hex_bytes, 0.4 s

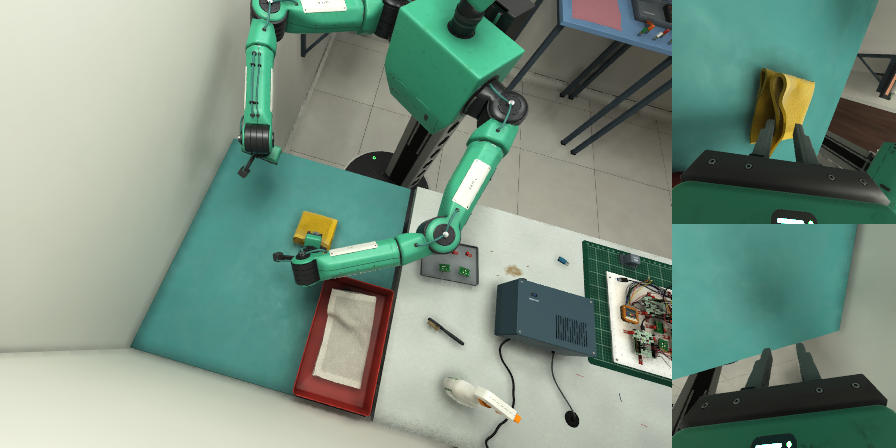R -156 876 576, -6 93 35, -95 -17 27, 36. L 21 956 319, 12 75 65, 15 -67 73, 28. Base. Camera 1020, 9 93 37, 100 -10 0

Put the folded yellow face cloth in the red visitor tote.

800800800800800800ACC81181669EA2C7FC82FA00800800800
